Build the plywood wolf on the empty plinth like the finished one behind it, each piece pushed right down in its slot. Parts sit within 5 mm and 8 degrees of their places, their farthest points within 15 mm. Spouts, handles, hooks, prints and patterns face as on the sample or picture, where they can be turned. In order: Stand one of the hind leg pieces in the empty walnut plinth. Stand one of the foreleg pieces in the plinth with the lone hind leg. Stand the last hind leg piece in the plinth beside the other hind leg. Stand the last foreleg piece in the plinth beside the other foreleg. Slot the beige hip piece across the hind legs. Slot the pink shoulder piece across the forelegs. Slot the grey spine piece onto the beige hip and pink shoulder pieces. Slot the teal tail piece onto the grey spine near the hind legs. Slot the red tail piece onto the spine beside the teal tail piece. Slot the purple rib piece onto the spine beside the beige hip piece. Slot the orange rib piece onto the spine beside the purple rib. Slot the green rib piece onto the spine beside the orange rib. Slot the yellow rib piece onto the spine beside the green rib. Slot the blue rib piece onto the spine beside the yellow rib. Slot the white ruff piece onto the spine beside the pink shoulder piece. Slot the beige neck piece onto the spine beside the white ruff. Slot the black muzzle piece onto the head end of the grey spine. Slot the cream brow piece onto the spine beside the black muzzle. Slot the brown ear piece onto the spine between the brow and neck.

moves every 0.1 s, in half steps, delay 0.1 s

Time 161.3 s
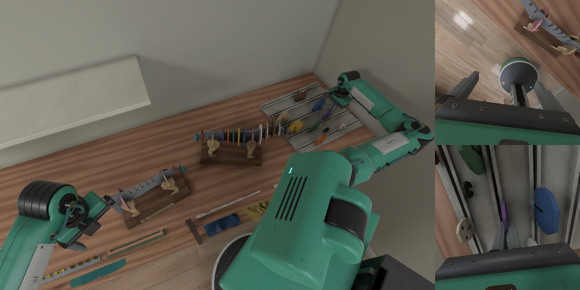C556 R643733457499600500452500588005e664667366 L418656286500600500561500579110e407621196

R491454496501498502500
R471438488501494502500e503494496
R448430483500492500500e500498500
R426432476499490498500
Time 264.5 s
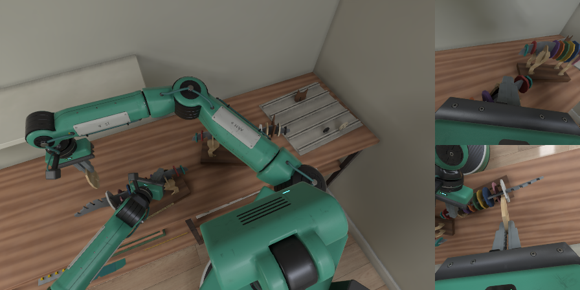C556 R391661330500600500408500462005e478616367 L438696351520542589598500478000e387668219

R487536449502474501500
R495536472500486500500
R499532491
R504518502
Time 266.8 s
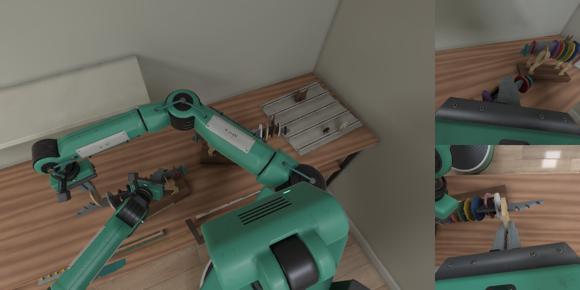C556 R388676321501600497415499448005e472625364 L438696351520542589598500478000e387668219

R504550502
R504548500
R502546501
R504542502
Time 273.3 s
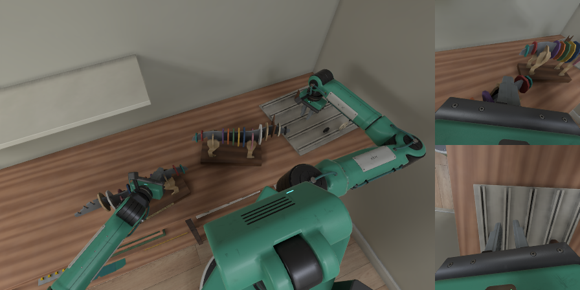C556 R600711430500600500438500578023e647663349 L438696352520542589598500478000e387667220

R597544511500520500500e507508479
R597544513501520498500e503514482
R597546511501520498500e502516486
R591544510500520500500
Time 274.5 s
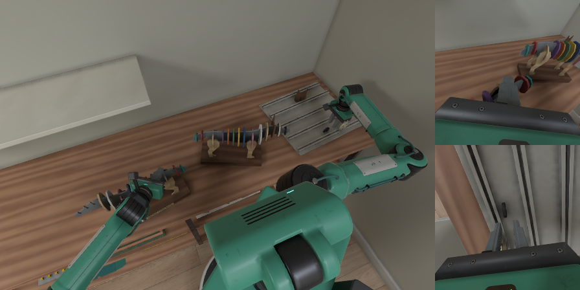C556 R640733435500600500463500593023e648669343 L438696352520542589598500478000e387667220

hold
R499498497
R497498497
hold
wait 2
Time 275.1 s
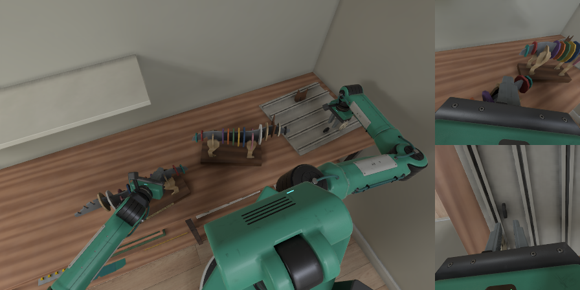C556 R639733435500600500463500593023e648669343 L438696352520542589598500478000e387667220

R498514495501500503500
R495528491
R497536492
R500534496
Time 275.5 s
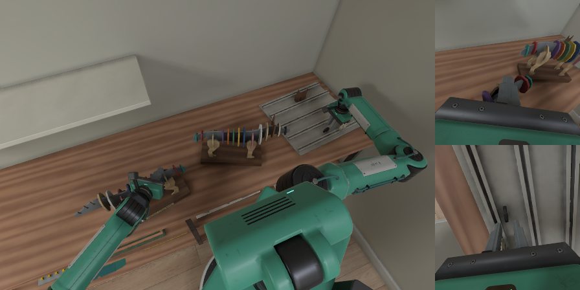C556 R639738434499600501463499593023e648670342 L438696352520542589598500478000e387667220

R501520498
hold
hold
R501498498500500500478
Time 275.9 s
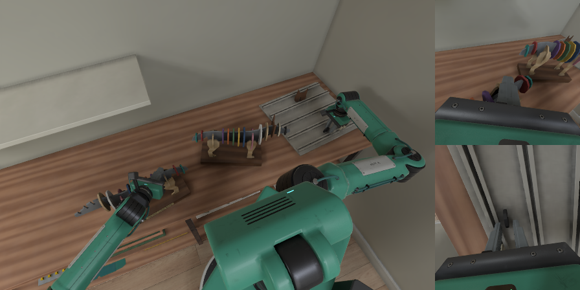C556 R639742434499600501463499593023e648671342 L438696352520542589598500478000e387667220

hold
hold
hold
hold
hold
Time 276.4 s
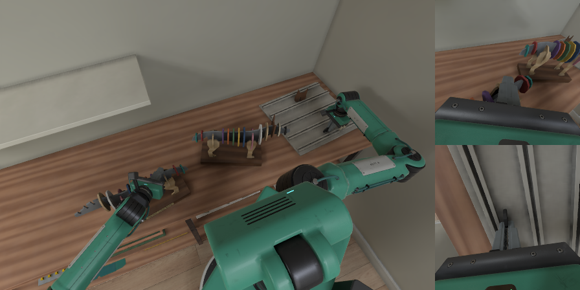C556 R639742434499600500463499593005e648671342 L438696352520541589598500478000e387667220

R496478498e500502500
R492456499500502500500e502494494
R474436495500506500500e505484493
R453424493500508500500e505478498
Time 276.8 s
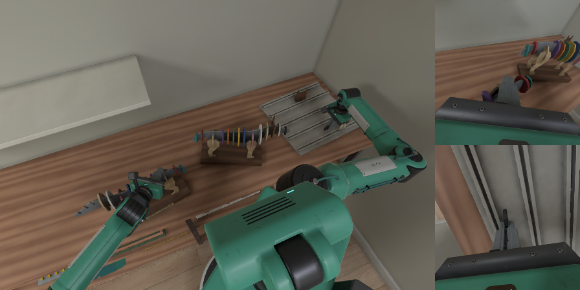C556 R637735434499600501464499593005e648670342 L438696352520542589598500478000e387667220

R432424491500512500500e503480503
R418430489499514502500e499484513
R411438488499516502500e496488520
R407444489499518502500e494492524
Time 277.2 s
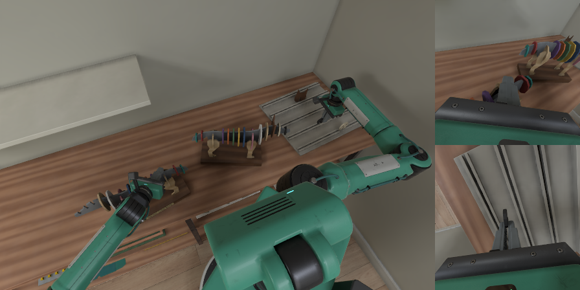C556 R622720432499600501473499596005e649666342 L438696352520541589598500478000e387667220

R403448487499518502500e490498528
R400452484499516502500e489496532
R400456479500516500500e487494536
R401458477500516500500e485492539
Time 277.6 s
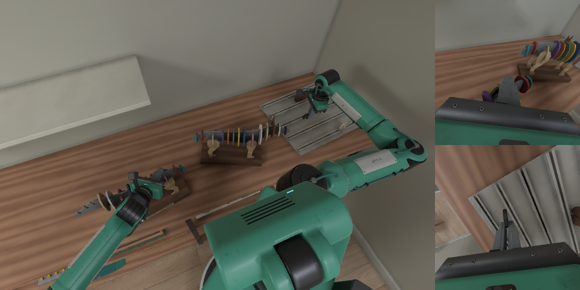C556 R600709429499600501485499599005e647665348 L438696352520541589598500478000e387667220

R399460477500516500500e483478545
R401464473498516499500e485464546
R401468471500516500500
R400470469500514500500
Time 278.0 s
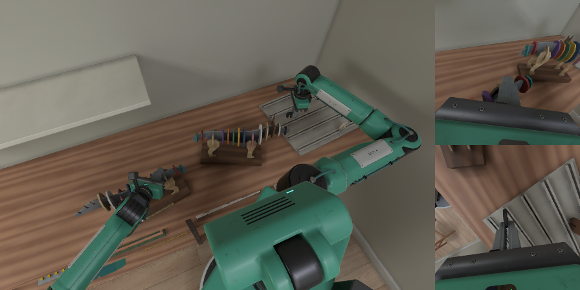C556 R578701424500600501498499600005e644660357 L438696352520541589598500478000e387667220

R400470469498514499500
R399470466499516497500e458490567
R400472464501516498500e451492568
R400474464500514500500e447488569
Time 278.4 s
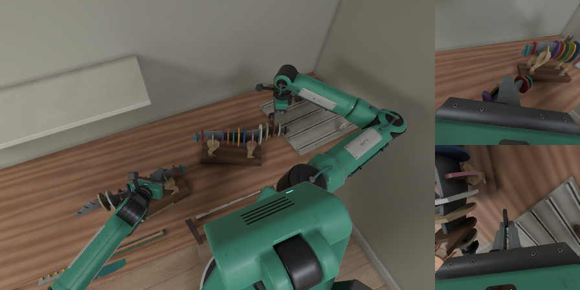C556 R556695418501600501509499600005e636656370 L438696352520542589598500478000e387667220

R401476462498514499500e439484572
R399476461499514497500e429482576
R400476460501514498500
R401476458500514500500
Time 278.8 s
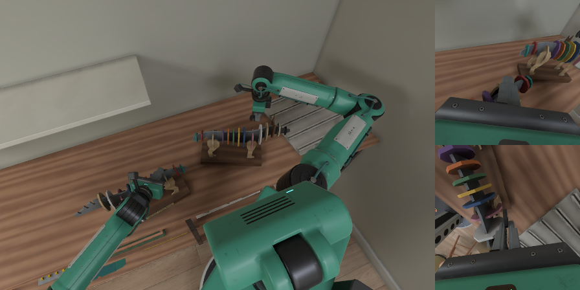C556 R534690410503600500519499598005e623653385 L438696352520541589598500478000e387667220

R403476457500516500500
R401478456498516499500
R401478456499516502500
R402478454499516502500
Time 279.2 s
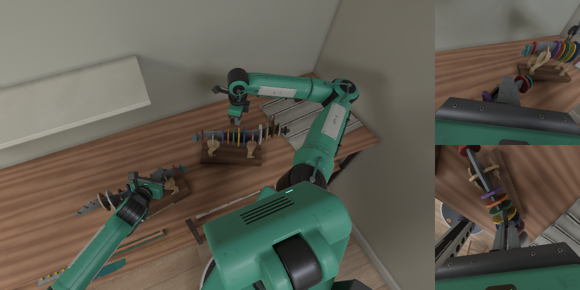C556 R512685400503600499531500595005e605648399 L438696352520541589598500478000e387667220

R405478453500516500500e398470541
R403476452502516501500e394464535
R403476452501516503500
R406478451501516503500
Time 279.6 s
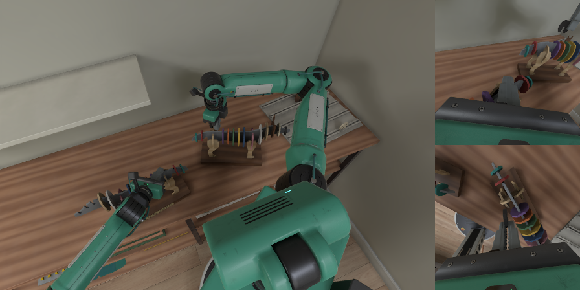C556 R491680391503600500542499591005e582642409 L438696352520541589598500478000e387668220

R405480449501516503500
R405480449501516503500
R407480447501518503500e394468498
R406478445501518503500
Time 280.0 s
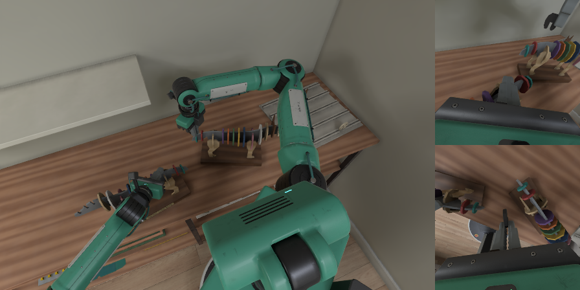C556 R470676380501600500553500585005e558636412 L438696352520541589598500478000e387668220

R406480445503516503500
R407484443503516503500
R409486442501516503500
R410488440501514503500
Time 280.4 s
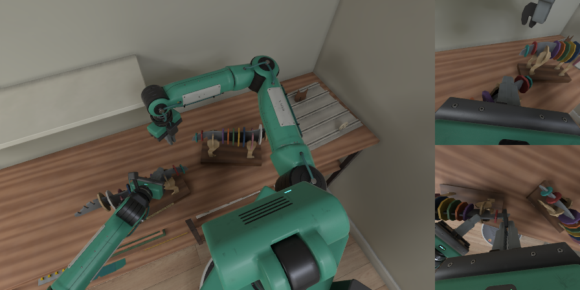C556 R449672367500600501564499577005e534630409 L438696352520541589598500478000e387668220

R411490438501514503500
R412494436501514503500e402480454
R413496435501514503500
R415498434501512503500
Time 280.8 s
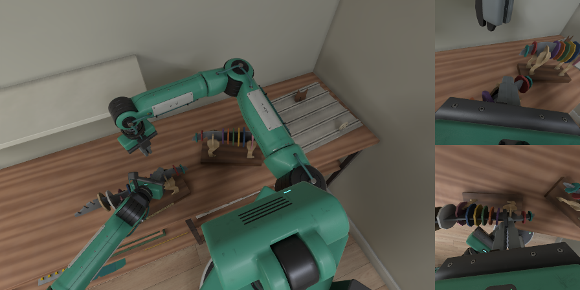C556 R429671354499600501572499570005e513626400 L438696352520541589598500478000e387668220

R416502432501512503500
R417504430501512503500
R420508427499510502500
R423512426499508502500
